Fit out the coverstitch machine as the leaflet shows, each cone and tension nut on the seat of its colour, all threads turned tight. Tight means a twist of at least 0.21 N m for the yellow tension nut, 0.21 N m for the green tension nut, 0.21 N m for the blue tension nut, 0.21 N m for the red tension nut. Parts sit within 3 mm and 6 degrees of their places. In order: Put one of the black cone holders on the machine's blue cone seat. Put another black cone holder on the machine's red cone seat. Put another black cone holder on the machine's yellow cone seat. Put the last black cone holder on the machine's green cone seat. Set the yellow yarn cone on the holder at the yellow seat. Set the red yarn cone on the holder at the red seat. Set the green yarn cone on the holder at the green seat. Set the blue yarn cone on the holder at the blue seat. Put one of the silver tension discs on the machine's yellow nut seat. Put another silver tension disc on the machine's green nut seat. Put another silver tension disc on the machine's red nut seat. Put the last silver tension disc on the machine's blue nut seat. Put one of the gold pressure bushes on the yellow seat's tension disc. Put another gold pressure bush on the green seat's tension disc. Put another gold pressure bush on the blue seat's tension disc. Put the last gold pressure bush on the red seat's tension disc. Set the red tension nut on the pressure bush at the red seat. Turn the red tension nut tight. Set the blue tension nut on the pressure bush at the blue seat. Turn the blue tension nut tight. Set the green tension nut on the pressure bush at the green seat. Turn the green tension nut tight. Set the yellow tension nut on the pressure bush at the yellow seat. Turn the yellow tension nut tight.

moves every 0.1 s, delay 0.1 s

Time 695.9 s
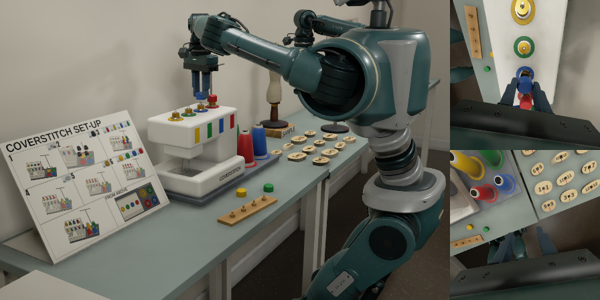C517 R567578684500600500567500574046e639541698 L483580645500600500432500573031e498526570

L500505499
L500506499
L499506499
L500506500
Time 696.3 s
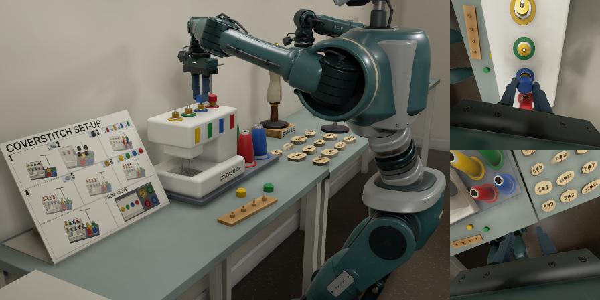C517 R567578684500600500567500574046e639541698 L482582644500600500432500573031e497527570

L500505501
L500504500
L500503500
hold
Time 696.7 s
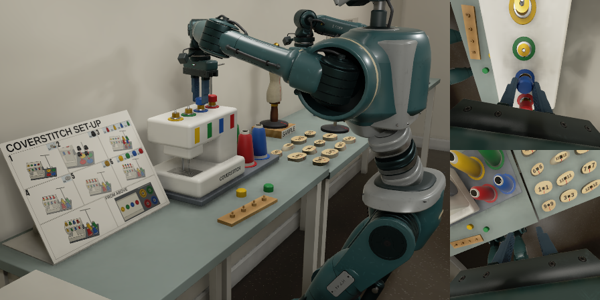C517 R567578684500600500567500574046e639541698 L482583644500600500432500573031e497527570

hold
L500503500500522500500e500498501
L500503500499543500500
L500503501499553500500
L500503501499554500500
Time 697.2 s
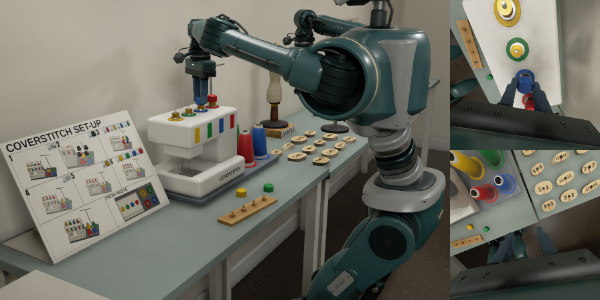C517 R567578684500600500567500574046e639541698 L482583644500600500464500593031e497527570

L500503501499555500500
L500503501499555500500
L500503501499554500500
L500503501499554500500
